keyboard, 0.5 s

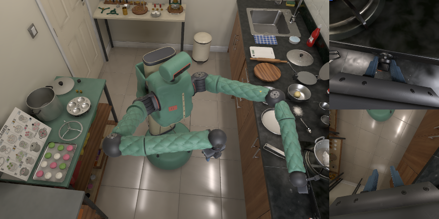R 228 1140 529, 0 100 0, 88 -1 48, 34. L 829 1414 455, 57 82 5, -11 14 -98, 34. Base. Camera 2274, -2 80 60, 100 2 0

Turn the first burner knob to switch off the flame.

L> r1 s1 i20 l2 x34
